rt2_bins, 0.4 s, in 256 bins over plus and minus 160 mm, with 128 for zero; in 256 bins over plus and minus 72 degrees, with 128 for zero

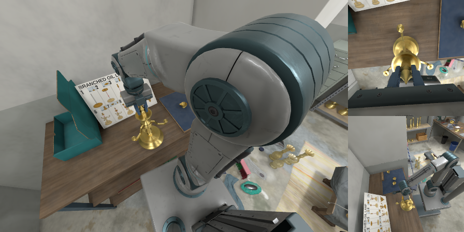R 372 104 270, 0 0 -100, 11 -99 0, 26. Base. Head -25 52. Camera -8 119 678, 56 -26 -79, -42 -91 0

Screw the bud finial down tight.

0 128 127 128 128 128 67 254 128 128 128 128 128
